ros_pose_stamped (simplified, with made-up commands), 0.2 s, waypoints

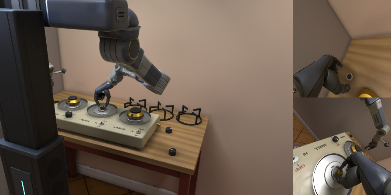R 444 90 119, 0 -1 -100, -30 95 -1, 13, tips 15 27 124, 15 67 125, 6 43 74, -10 40 66, -22 39 59. L 561 566 67, 0 0 -100, -64 -77 0, 39, tips 15 -9 124, 15 -84 126, 6 -44 74, -10 -40 66, -22 -40 59. Base. Camera -564 -544 637, 87 32 -37, 36 -93 3
right_pose: {position: {x: 0.4439, y: 0.0904, z: 0.1194}, orientation: {x: -0.153, y: 0.988, z: -0.005, w: 0.000}}
right_gripper: {position: 0.0129}
right_thumb: {thumb_x: 0.0154, thumb_y: 0.0270, thumb_z: 0.1238}
right_index: {index_x: 0.0154, index_y: 0.0666, index_z: 0.1253}
right_middle: {middle_x: 0.0064, middle_y: 0.0433, middle_z: 0.0742}
right_ring: {ring_x: -0.0101, ring_y: 0.0404, ring_z: 0.0663}
right_little: {little_x: -0.0216, little_y: 0.0394, little_z: 0.0592}
left_pose: {position: {x: 0.5614, y: 0.5665, z: 0.0666}, orientation: {x: -0.941, y: 0.340, z: -0.001, w: 0.002}}
left_gripper: {position: 0.0393}
left_thumb: {thumb_x: 0.0148, thumb_y: -0.0093, thumb_z: 0.1245}
left_index: {index_x: 0.0154, index_y: -0.0836, index_z: 0.1255}
left_middle: {middle_x: 0.0060, middle_y: -0.0436, middle_z: 0.0741}
left_ring: {ring_x: -0.0100, ring_y: -0.0402, ring_z: 0.0663}
left_little: {little_x: -0.0218, little_y: -0.0395, little_z: 0.0594}
base: {forward: 0.0000, left: 0.0000, turn_left: 0.000}

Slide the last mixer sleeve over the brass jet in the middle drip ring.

right_pose: {position: {x: 0.4442, y: 0.0916, z: 0.1206}, orientation: {x: -0.379, y: 0.925, z: -0.001, w: 0.001}}
right_gripper: {position: 0.0133}
right_thumb: {thumb_x: 0.0153, thumb_y: 0.0268, thumb_z: 0.1238}
right_index: {index_x: 0.0153, index_y: 0.0663, index_z: 0.1252}
right_middle: {middle_x: 0.0064, middle_y: 0.0434, middle_z: 0.0744}
right_ring: {ring_x: -0.0102, ring_y: 0.0402, ring_z: 0.0656}
right_little: {little_x: -0.0209, little_y: 0.0395, little_z: 0.0589}
left_pose: {position: {x: 0.5613, y: 0.5666, z: 0.0665}, orientation: {x: -0.941, y: 0.340, z: 0.000, w: 0.002}}
left_thumb: {thumb_x: 0.0148, thumb_y: -0.0094, thumb_z: 0.1245}
left_index: {index_x: 0.0154, index_y: -0.0838, index_z: 0.1255}
left_middle: {middle_x: 0.0057, middle_y: -0.0437, middle_z: 0.0739}
left_ring: {ring_x: -0.0101, ring_y: -0.0402, ring_z: 0.0656}
left_little: {little_x: -0.0219, little_y: -0.0397, little_z: 0.0589}
